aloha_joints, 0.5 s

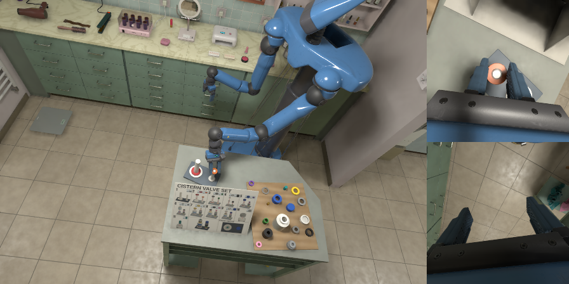R joints 34 -6 118 0 -112 -34, 335 -389 837, 0 0 -100, 0 100 0, 94. L joints -10 38 77 -34 -107 -110, 661 231 984, 16 51 -85, 95 -30 0, 33. Torso joints 673. Base. Camera 1170 714 2287, -38 -41 -83, -86 49 15
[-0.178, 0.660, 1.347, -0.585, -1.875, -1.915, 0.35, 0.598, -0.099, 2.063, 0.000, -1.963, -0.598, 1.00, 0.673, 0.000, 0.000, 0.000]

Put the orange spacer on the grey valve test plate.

[-0.179, 0.604, 1.208, -0.561, -1.712, -1.807, 0.00, 0.599, -0.100, 2.063, 0.000, -1.963, -0.599, 1.00, 0.673, 0.000, 0.000, 0.000]
